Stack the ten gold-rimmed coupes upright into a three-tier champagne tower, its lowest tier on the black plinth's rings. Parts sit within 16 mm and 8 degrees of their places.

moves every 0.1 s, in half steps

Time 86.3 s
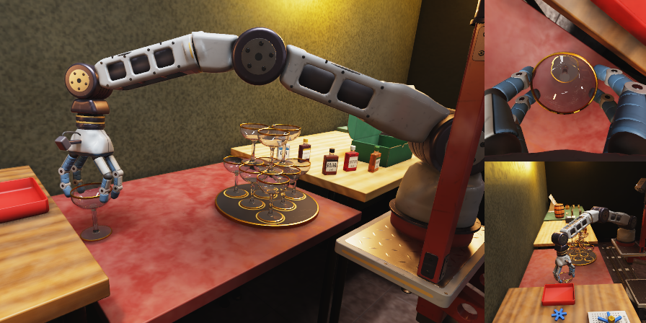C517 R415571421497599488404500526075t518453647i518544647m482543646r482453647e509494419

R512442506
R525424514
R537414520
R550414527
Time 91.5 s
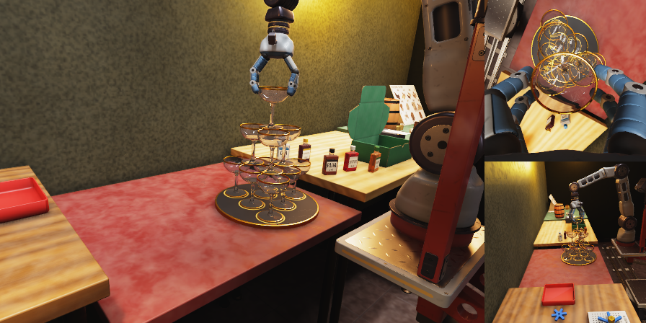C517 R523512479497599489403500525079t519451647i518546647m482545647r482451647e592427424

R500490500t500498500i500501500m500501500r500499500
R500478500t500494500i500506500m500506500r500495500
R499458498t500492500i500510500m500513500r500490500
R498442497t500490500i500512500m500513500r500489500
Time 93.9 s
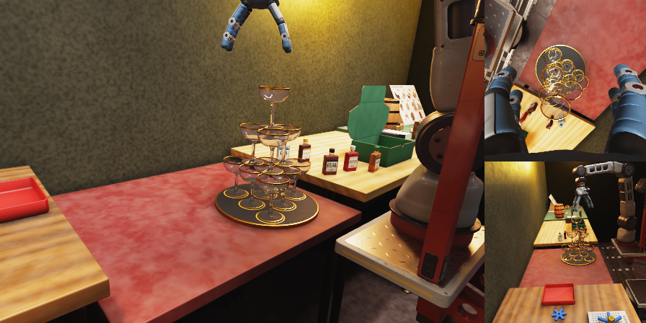C517 R509485453497599489403500525126t519426647i518574647m482574647r482426647e593425416

done
